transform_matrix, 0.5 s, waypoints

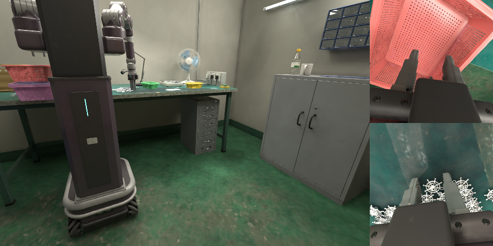R 400 -331 768, -1 0 -100, -89 46 0, 38. L 326 244 1013, -1 0 -100, 19 -98 0, 42. Base. Camera -1108 -65 963, 84 -43 -32, -45 -89 2
right matrix: -0.459 -0.888 -0.005 0.400 -0.888 0.459 -0.003 -0.331 0.005 0.003 -1.000 0.768; gripper: 0.038
left matrix: 0.981 0.192 -0.005 0.326 0.192 -0.981 -0.001 0.244 -0.006 0.000 -1.000 1.013; gripper: 0.042
base: 0.000 0.000 0.000

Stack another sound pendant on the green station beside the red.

right matrix: -0.459 -0.888 -0.004 0.400 -0.888 0.459 -0.003 -0.331 0.005 0.002 -1.000 0.762
left matrix: 0.981 0.192 -0.005 0.326 0.192 -0.981 -0.002 0.244 -0.006 0.001 -1.000 1.013
